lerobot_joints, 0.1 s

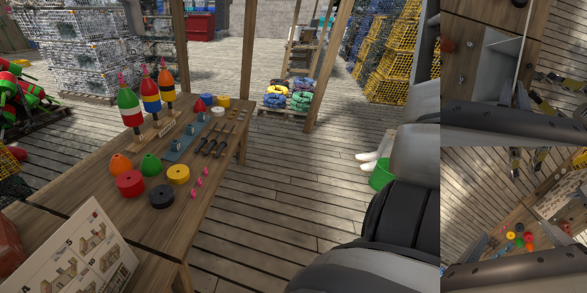R joints 160 36 -123 89 -38 107 -136, 349 -203 1343, 0 0 -100, 0 100 0, 110. L joints 78 58 -83 128 -102 72 14, 381 142 991, 19 -28 -94, -83 -56 0, 9. Torso joints 467. Base. Head -40 36. Camera 107 -56 1355, 62 -52 -59, -64 -77 0
{"right_j1.pos": 160.0, "right_j2.pos": 35.8, "right_j3.pos": -122.9, "right_j4.pos": 88.8, "right_j5.pos": -37.9, "right_j6.pos": 107.0, "right_j7.pos": -135.8, "right_grip.pos": 100, "left_j1.pos": 77.7, "left_j2.pos": 57.8, "left_j3.pos": -83.3, "left_j4.pos": 127.7, "left_j5.pos": -102.4, "left_j6.pos": 71.7, "left_j7.pos": 14.0, "left_grip.pos": 8, "t1.pos": 466.7, "forward.pos": 0.0, "left.pos": 0.0, "turn_left.pos": 0.0, "pan.pos": -40.0, "tilt.pos": 36.0}

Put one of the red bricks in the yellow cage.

{"right_j1.pos": 160.0, "right_j2.pos": 35.9, "right_j3.pos": -123.0, "right_j4.pos": 88.8, "right_j5.pos": -37.9, "right_j6.pos": 107.0, "right_j7.pos": -135.8, "right_grip.pos": 100, "left_j1.pos": 77.4, "left_j2.pos": 56.8, "left_j3.pos": -83.3, "left_j4.pos": 131.2, "left_j5.pos": -103.8, "left_j6.pos": 72.6, "left_j7.pos": 18.6, "left_grip.pos": 9, "t1.pos": 466.7, "forward.pos": -0.3, "left.pos": 0.0, "turn_left.pos": 0.0, "pan.pos": -40.0, "tilt.pos": 36.0}
